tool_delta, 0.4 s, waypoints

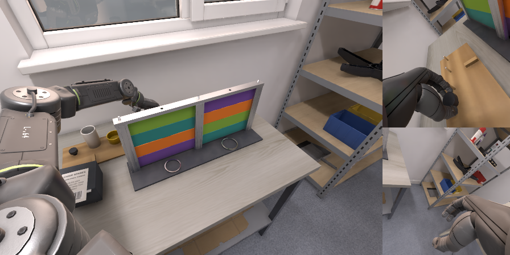R 529 276 98, 0 100 -1, 48 1 88, 40, tips 13 12 105, 20 66 105, 5 65 105, -8 34 55, -18 33 50. L -162 507 626, 0 100 0, -76 0 -65, 23, tips 12 -20 105, 20 -55 106, 5 -56 105, -8 -36 49, -18 -34 44. Base. Head 34 41. Camera 569, 0 66 75, 100 0 0

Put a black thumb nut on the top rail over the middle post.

R500500492500500500501t500500500i500500500m500500500r500500500l500500499 L500500492500500500485t501490498i499506498m500502499r500500500l500500500 B500500500 E500500
